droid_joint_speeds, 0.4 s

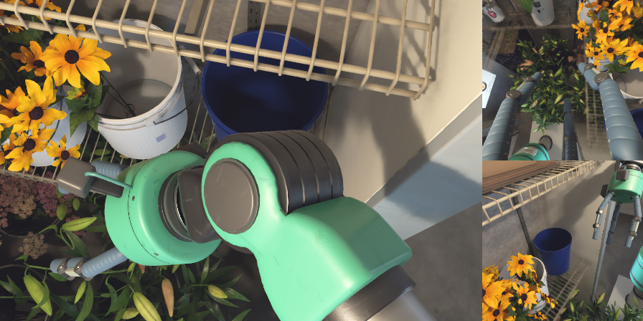R joints 45 -16 14 103 41 57 75, 561 -300 533, 68 9 -72, 53 -74 41, 89. Torso joints 163. Camera 363 -232 1065, 6 -33 -94, -98 -20 1

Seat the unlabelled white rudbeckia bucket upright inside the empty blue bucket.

[-0.04, 0.02, 0.16, 0.12, 0.05, -0.84, 0.14, 0.53, 0.000]
